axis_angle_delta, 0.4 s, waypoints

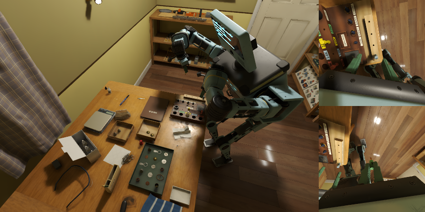R 366 -267 163, -36 -1 -93, 1 -100 1, 11. L 302 -63 94, 10 -13 -99, -83 -56 -1, 59. Base. Camera 806 665 843, -17 -67 -72, -97 25 0

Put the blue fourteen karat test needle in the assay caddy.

right position: 0.0 0.0 -0.1; gripper: 0.9
left position: -0.4 -0.7 0.0; rotation: -0.36 -0.26 -0.89 3.9
base: 0.0 0.0 0.0
